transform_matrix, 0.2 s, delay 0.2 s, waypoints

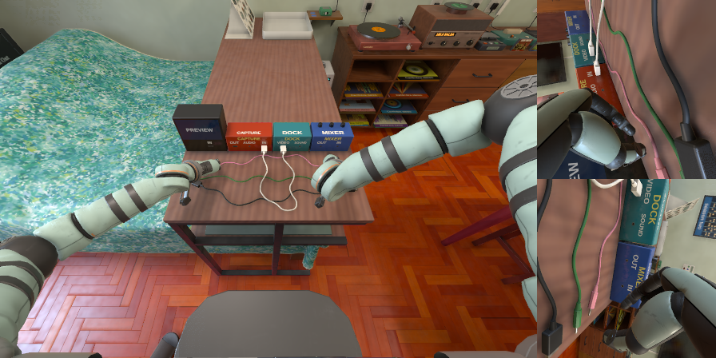R 510 -228 77, 25 -72 -65, 95 32 0, 19, tips 13 17 104, 13 62 106, 6 36 62. L 569 202 25, 68 30 -67, -40 92 0, 6, tips 13 -26 104, 13 -52 105, 5 -37 62. Base. Head 0 49. Camera 114 0 571, 59 0 -81, 0 -100 0
right matrix: -0.211 0.946 0.245 0.510 0.619 0.324 -0.716 -0.228 -0.756 0.001 -0.654 0.077; gripper: 0.019; thumb: 0.013 0.017 0.104; index: 0.013 0.062 0.106; middle: 0.006 0.036 0.062
left matrix: -0.615 -0.400 0.679 0.569 -0.267 0.916 0.298 0.202 -0.742 0.002 -0.670 0.025; gripper: 0.006; thumb: 0.013 -0.026 0.104; index: 0.013 -0.052 0.105; middle: 0.005 -0.037 0.062
base: 0.000 0.000 0.000
head: -0.003 0.853

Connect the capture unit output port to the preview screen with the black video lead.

right matrix: -0.146 0.975 0.168 0.503 0.637 0.223 -0.738 -0.239 -0.757 -0.001 -0.654 0.073; gripper: 0.020; middle: 0.006 0.037 0.061
left matrix: -0.589 -0.463 0.662 0.566 -0.303 0.886 0.351 0.205 -0.749 0.006 -0.663 0.041; gripper: 0.019; thumb: 0.013 -0.017 0.104; index: 0.012 -0.061 0.105; middle: 0.006 -0.037 0.062
